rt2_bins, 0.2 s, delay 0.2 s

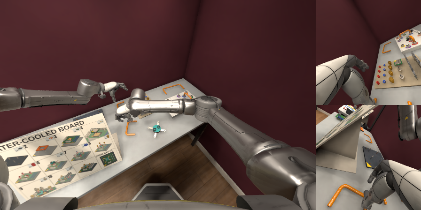R 532 213 869, 0 0 -100, 4 100 0, 11, tips 16 31 122, 18 71 124, 7 47 80, -11 43 72. L 715 272 938, 22 -18 -96, -80 53 -28, 104, tips 9 10 133, 25 -112 135, 7 -113 135, -11 -43 71. Base. Camera 136 3 1456, 68 -1 -73, -1 -100 0

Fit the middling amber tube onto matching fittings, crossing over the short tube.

0 128 128 124 128 128 130 227 128 128 128 128 128 128 128 128 128 128 128 128 128 128 128 128 128 128 0 128 128 128 128 128 128 128 128 128 128 128 128 128 128 128
